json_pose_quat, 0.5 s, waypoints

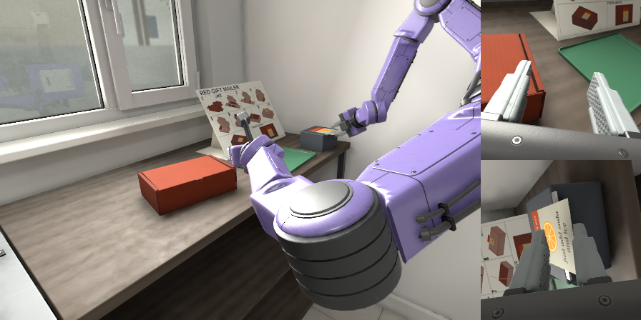R 542 -362 88, 75 -44 -49, -53 4 -85, 27. L 595 157 132, 78 -58 -25, -59 -80 0, 60. Base. Camera 102 712 382, 63 -70 -35, -75 -66 -4
{"right": {"position": [0.542, -0.362, 0.088], "rotation": [0.199, -0.514, 0.694, -0.463], "gripper": 0.027}, "left": {"position": [0.595, 0.157, 0.132], "rotation": [0.191, 0.751, -0.247, 0.582], "gripper": 0.060}, "base": [0.000, 0.000, 0.000]}

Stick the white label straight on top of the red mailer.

{"right": {"position": [0.542, -0.362, 0.095], "rotation": [0.198, -0.513, 0.695, -0.463], "gripper": 0.000}}
